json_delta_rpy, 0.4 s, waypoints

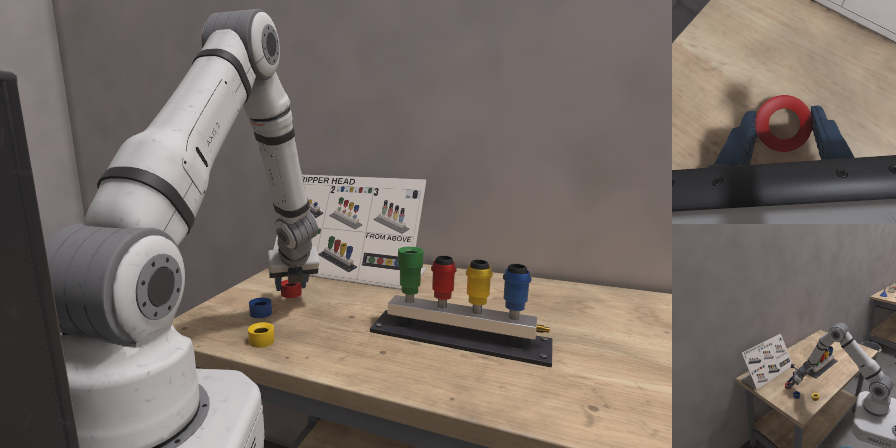R 664 -58 41, 60 20 -78, 32 -95 0, 50. Camera -354 -274 432, 97 10 -23, 10 -100 -2

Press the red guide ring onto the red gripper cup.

{"arm": {"position": {"x": -38.6, "y": -36.4, "z": 101.7}, "rotation": {"roll": -0.4, "pitch": -0.3, "yaw": 1.5}, "grip": 0.36}}
